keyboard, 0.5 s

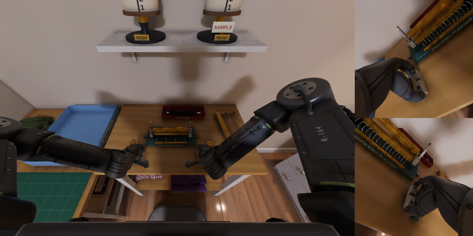R 111 559 236, 0 100 0, 10 0 99, 34, tips 11 16 105, 22 81 105, 5 45 99, -8 33 51, -17 33 47. L -181 558 237, 0 100 0, 8 0 -100, 50, tips 13 -7 105, 21 -74 105, 5 -64 104, -8 -34 51, -18 -33 46. Base. Head 0 49. Camera 585, 0 75 66, 100 0 0

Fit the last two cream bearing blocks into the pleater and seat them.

R> r81 w32 x3 thumb -2 -31 10 index 1 17 4 middle 0 11 3 ring 0 1 -3 little -1 0 -3 L> r81 w32 q1 x11 thumb -1 6 0 index 0 -4 0 middle 0 -4 0 ring -1 -1 -1 little 0 -1 0
